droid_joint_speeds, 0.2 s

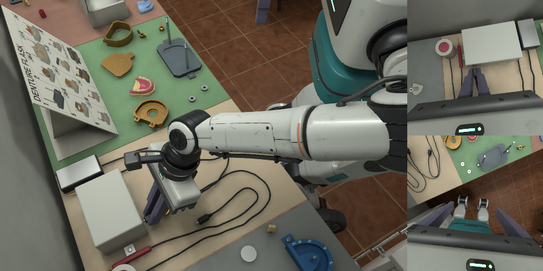R joints 126 14 -83 100 -52 98 -89, 305 -1 1041, 0 0 -100, 0 -100 0, 128. L joints -36 131 13 104 -89 46 -107, 522 444 832, 36 23 -91, 52 -85 -1, 12. Torso joints 241. Camera 387 670 1501, 5 -54 -84, -100 -6 -2

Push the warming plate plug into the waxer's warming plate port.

[0.00, 0.00, 0.00, 0.00, 0.00, 0.00, 0.00, 0.00, -0.07, 0.03, 0.03, -0.10, 0.00, -0.03, -0.02, 1.00, 0.000]
